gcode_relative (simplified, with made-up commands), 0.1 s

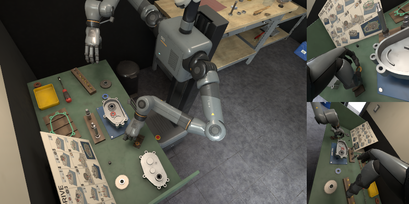R 467 -189 1107, 1 -1 -100, 57 82 0, 96, tips 17 -13 122, 29 106 123, 6 107 125, -18 107 121. L 481 229 869, 2 1 -100, -85 -53 -2, 7, tips 17 -29 108, 25 -59 109, 6 -45 65, -13 -42 59. Base. Camera 678 600 1807, -37 -44 -82, -85 52 10

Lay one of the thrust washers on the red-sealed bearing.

T2 G91 G1 X0.8 Y-5.1 Z8.2 A-0.3 B-0.1 C-3.8 S0.0
